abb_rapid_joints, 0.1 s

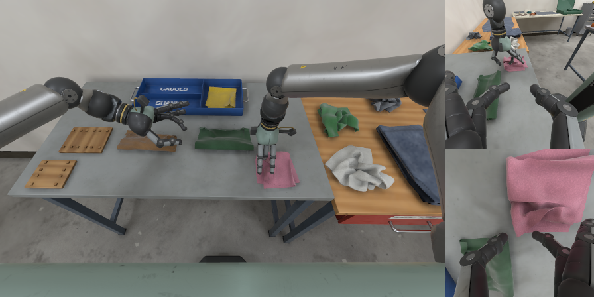R joints 96 26 -117 91 -65 4 -26, 555 -153 56, 1 -1 -100, -100 -1 -1, 41, tips 0 -30 145, 23 101 131, 0 29 147, -23 102 129. L joints 67 61 -75 98 -49 45 125, 506 135 213, -12 -91 -40, -98 17 -9, 34, tips 0 27 145, 23 -103 129, 0 -25 147, -23 -102 129. Torso joints 808. Base. Head 0 54. Camera 129 1 664, 58 0 -82, 0 -100 0
T_ROB_R: MoveAbsJ [96.1,25.7,-117.4,90.7,-65.1,4.3,-25.8], vmax, fine, tool0;
T_ROB_R: g_MoveTo 41.0;
T_ROB_R: Set_thumb [0.0,-29.8,145.0];
T_ROB_R: Set_index [23.0,100.8,130.9];
T_ROB_R: Set_middle [0.0,28.9,147.0];
T_ROB_R: Set_ring [-23.0,102.1,129.5];
T_ROB_L: MoveAbsJ [66.8,60.5,-74.6,97.8,-49.2,45.2,124.7], vmax, fine, tool0;
T_ROB_L: g_MoveTo 34.2;
T_ROB_L: Set_thumb [0.0,27.0,145.0];
T_ROB_L: Set_index [23.0,-102.5,129.1];
T_ROB_L: Set_middle [0.0,-24.9,146.9];
T_ROB_L: Set_ring [-23.0,-102.5,129.1];
Set_torso [807.9];
Set_base [0.0,0.0,0.0];
Set_head [0.0,54.4];

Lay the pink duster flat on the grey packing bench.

T_ROB_R: MoveAbsJ [95.7,25.7,-117.6,90.6,-64.8,3.9,-25.8], vmax, fine, tool0;
T_ROB_R: g_MoveTo 41.2;
T_ROB_R: Set_thumb [0.0,-29.3,145.0];
T_ROB_R: Set_index [23.0,104.0,127.6];
T_ROB_R: Set_middle [0.0,29.1,147.0];
T_ROB_R: Set_ring [-23.0,102.4,129.2];
T_ROB_L: MoveAbsJ [65.5,59.4,-74.3,95.0,-49.6,49.2,126.3], vmax, fine, tool0;
T_ROB_L: Set_thumb [0.0,26.8,145.0];
T_ROB_L: Set_index [23.0,-103.0,129.5];
T_ROB_L: Set_middle [0.0,-24.8,146.9];
T_ROB_L: Set_ring [-23.0,-102.2,128.6];
Set_base [0.2,0.0,0.0];
Set_head [-0.2,54.4];
